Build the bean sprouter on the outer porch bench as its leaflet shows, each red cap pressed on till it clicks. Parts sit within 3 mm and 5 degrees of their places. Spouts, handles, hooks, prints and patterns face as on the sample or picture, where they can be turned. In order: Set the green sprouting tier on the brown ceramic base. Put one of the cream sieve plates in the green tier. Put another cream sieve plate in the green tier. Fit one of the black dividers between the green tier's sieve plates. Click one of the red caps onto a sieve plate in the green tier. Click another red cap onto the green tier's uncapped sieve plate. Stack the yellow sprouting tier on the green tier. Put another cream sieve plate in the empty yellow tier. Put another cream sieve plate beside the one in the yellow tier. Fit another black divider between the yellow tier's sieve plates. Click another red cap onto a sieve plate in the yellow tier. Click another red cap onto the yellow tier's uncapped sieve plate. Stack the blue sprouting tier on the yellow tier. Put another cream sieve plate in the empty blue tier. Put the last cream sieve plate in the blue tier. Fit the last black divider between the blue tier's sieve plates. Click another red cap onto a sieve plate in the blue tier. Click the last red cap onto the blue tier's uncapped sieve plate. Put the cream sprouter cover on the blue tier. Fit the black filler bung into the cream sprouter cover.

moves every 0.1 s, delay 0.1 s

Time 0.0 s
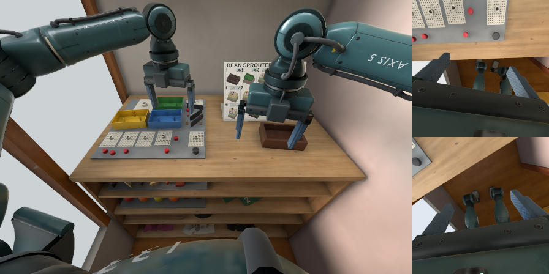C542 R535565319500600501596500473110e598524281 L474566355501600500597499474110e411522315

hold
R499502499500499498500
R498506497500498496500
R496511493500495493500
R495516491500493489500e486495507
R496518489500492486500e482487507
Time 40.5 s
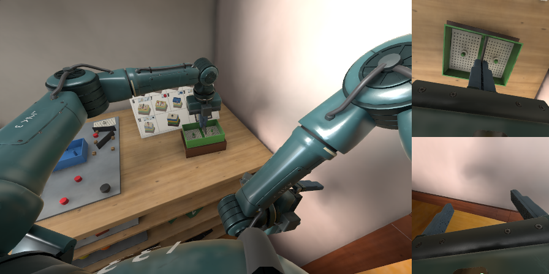C542 R565599296592532524524408532110e555519292 L496596372496599515596500527001e435538325

L499507502504500502500
L500506500507500502500
L500507499506500501500
L500509499504500501500
L500512500
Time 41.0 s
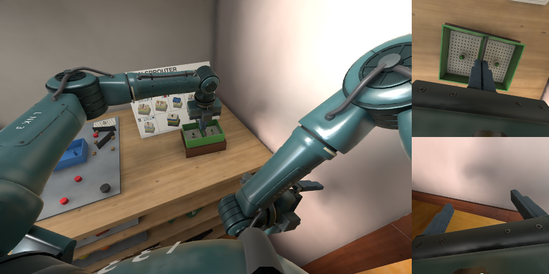C542 R565599296592532524524408532110e555519293 L496600373494597523596500527001e434539325

L501514500
L500513500
L500510500
L500506500
hold
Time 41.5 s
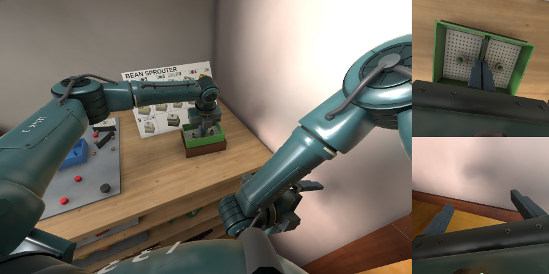C542 R565599296592532524524408532110e555519292 L496607373493597524596500527001e434542324

hold
L500502500500500500515
hold
hold
hold
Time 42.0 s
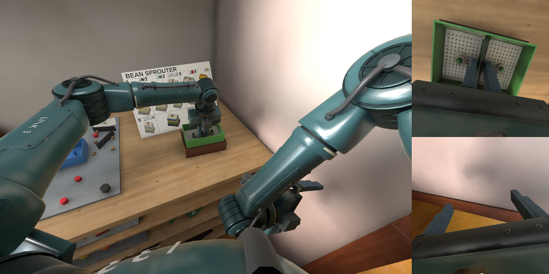C542 R565599296592532524524408532110e555519292 L496607373493597524596500527016e434543324

L500495500
L500489500e499492500
L500478500e498487500
L499466499e496482499
L488466493499500500500e485484497
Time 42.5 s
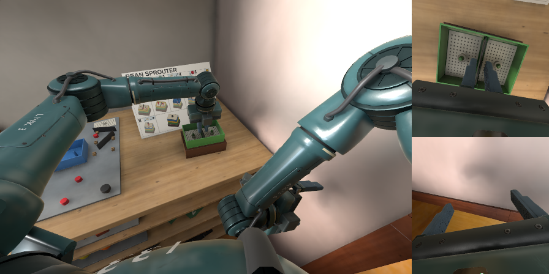C542 R565599296592532524524408532110e555519293 L496601372493597525596500526016e434540324

L471479482498500499500e465490492
L458493475497500499515e453496487
L453500472497500499500e451498483
L453504471497500500500
L454505471497500500500
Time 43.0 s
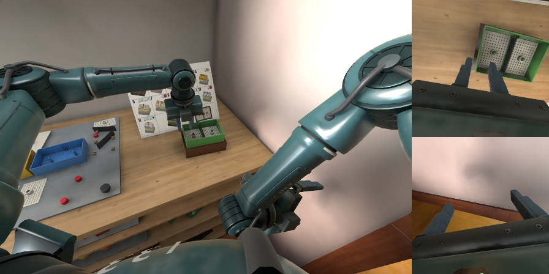C542 R565599296592532524524408532110e555519292 L478593361495598521596499526031e416535319

L454506472496500499500
L453507472496500499500
L453508471496500500500
L455508471496500500500
L455508472496499500500
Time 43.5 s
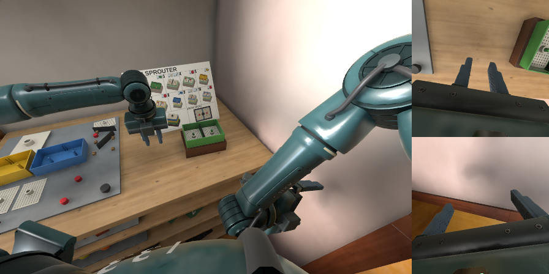C542 R566599296592532524524408532110e555519292 L453596345496599515596500526031e391537304

L454508472497499499500
L454509472497500499500
L454509471496500500500
L455509471496500500500
L456510472496500499500
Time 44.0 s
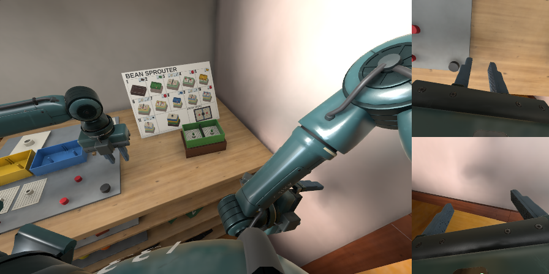C542 R566599296592532524524408532110e555519292 L428601330498600509596500527031e374540279

L455511472496500499500
Re499500500 L455511472497500500500e491502449
L456511472497500500500e495503451
L457512473497500499500
L461513475497500499500
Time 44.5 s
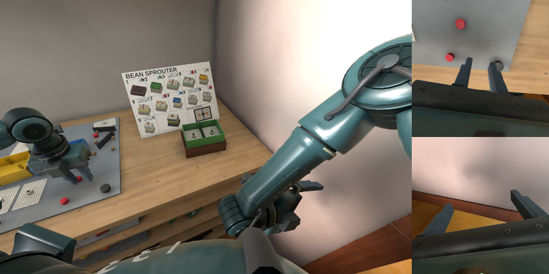C542 R565599296592532524524408532110e555519293 L404607315500600504596500527031e368541251

L468512480497500500500
L477511486
L486509492499500500500
L493506496
L498503498
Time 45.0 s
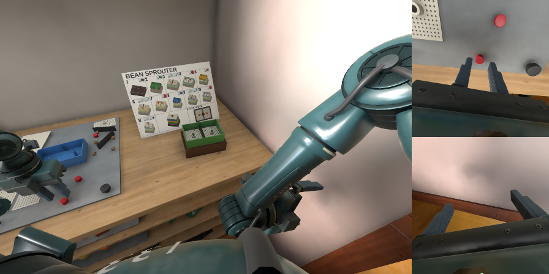C542 R565599296592532524524408532110e555519293 L391612306500600500596500526031e368539237

hold
hold
hold
L501503500
L501508500
L501513500
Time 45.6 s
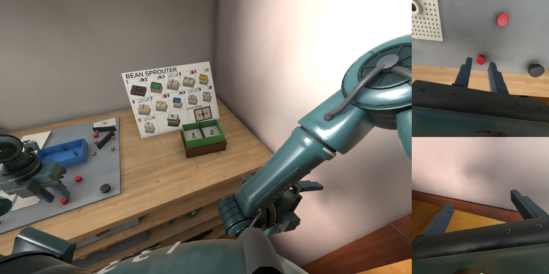C542 R565599296592532524524408532110e555519293 L391614306500600500596500527031e368539237

L500515500e498502505
L500513500e499503504
L500508500e499502503
Le500500502
hold
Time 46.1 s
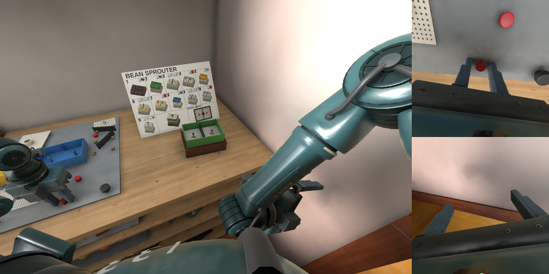C542 R565599296592532524524408532110e555519292 L391619306500600500596500527031e368539239

hold
L500501500500500500469
hold
L500500500
hold
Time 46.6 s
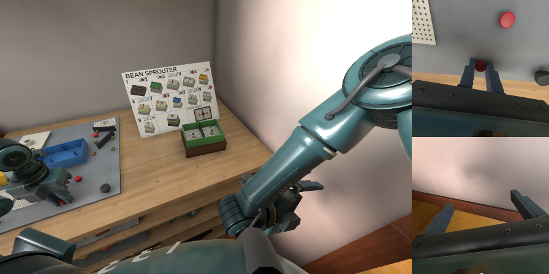C542 R565599296592532524524408532110e555519292 L391620306500600500596500527018e368539239

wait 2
L500499500
L501493500
L503486502
L514481509
L527479516
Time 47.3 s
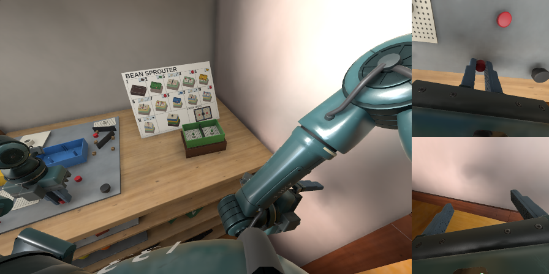C542 R565599296592532524524408532110e555519292 L391617306500600500596500527017e368539239

L538481523
L543485526
L545488527
L545489528
L545489528
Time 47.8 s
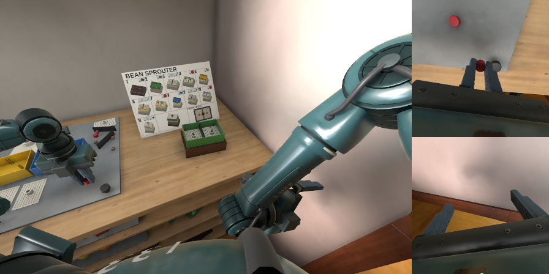C542 R565599296592532524524408532110e555519292 L411608318500600500596500527017e368540258

L546490528
L546491527
Re499500500 L546492527e524495550
L546493527
L546492528
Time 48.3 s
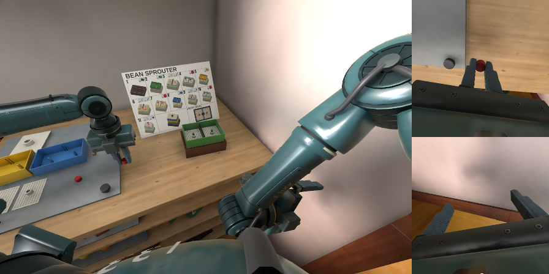C542 R565599296592532524524408532110e555519292 L436603333500600499596500527017e378539287

L546493528
L546494528
L546494527
L546494527e541495531
L546495527e545494529
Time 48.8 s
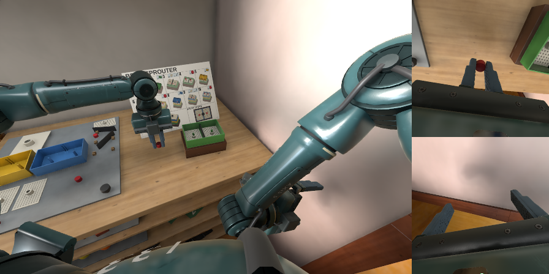C542 R565599296592532524524408532110e555519292 L461599348500600499596500527017e398538309

Re502502500 L546495527
L546496527
L546497528
L545498527
L543500525500500499500
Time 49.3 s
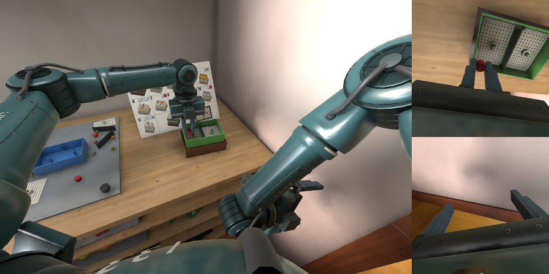C542 R565598296592532524524408532110e556519292 L486596364500600499596500527017e424537322

L538502522e548499506
L530504518e541501503
L519504513
L511506507
hold
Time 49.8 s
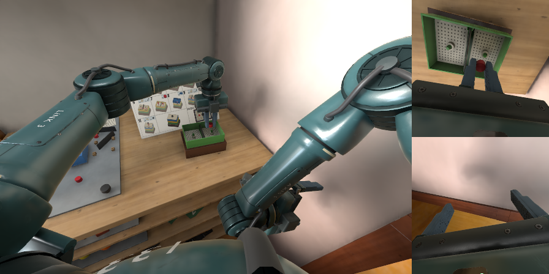C542 R565599296592532524524408532110e555520293 L504598374500600499596500527017e448539325

L501501501
hold
hold
L500505501
L499510502
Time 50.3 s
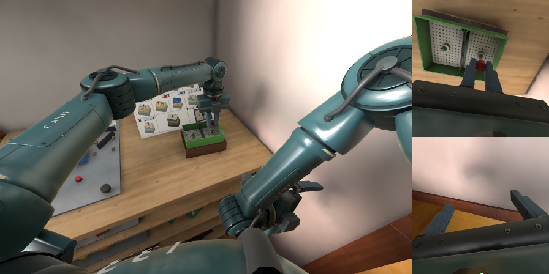C542 R565599296592532524524408532110e555520293 L505599375500600500596500527017e450539325

L499511502
L500509501
L500508500
L500509500
L500510500
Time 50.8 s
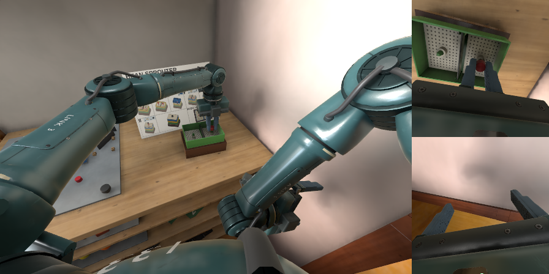C542 R565599296592532524524408532110e555520293 L505604376500600500596500527017e450542325

L500511500
L500513500
L500515500
L500516500
L500515500
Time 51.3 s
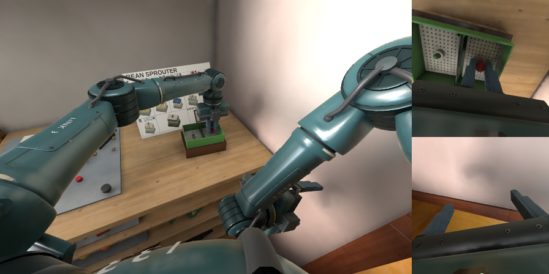C542 R566599297592532524524408531110e556520293 L505607377500600501596499527017e451544326

L500508500
L500501500
L500498500
L500495500
hold
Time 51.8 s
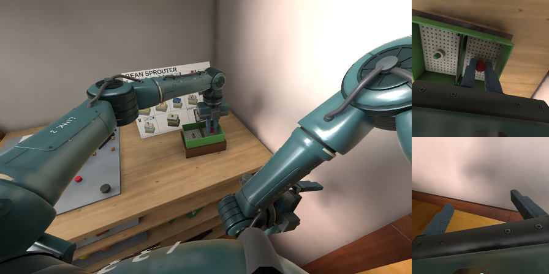C542 R565599296592532524524408532110e555520293 L505606376500600500596500527017e450543325

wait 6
L500499500
hold
hold
hold
L500502500
L500504500
L500504500
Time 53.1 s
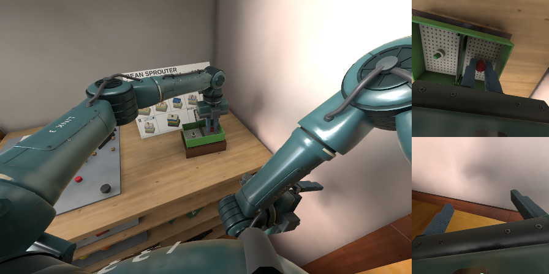C542 R565599296592532524524408532110e555520293 L505605376500600500596500527017e450543325

L500502500500499500511
hold
L500500500500500500500
hold
L500499500
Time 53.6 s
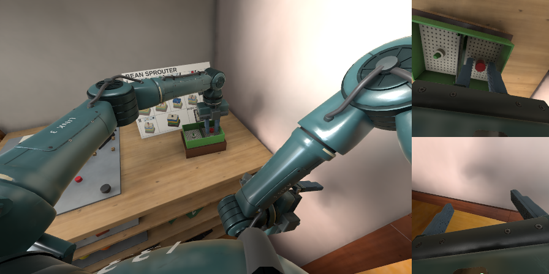C542 R565599296592532524524408532110e555520293 L505607376500600500596500527028e450544325

L500493500e499492500
L499485499
L496473498
L490466495
L475475487
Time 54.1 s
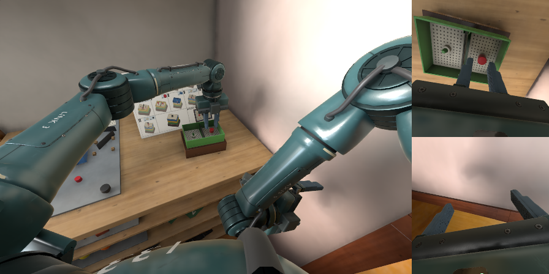C542 R565599296592532524524408532110e555520293 L504598375500600500596500527028e449539325

L460489478500500500503
L452498474
L452501474e444497487
L453502474500500501500e448496483
L452503474
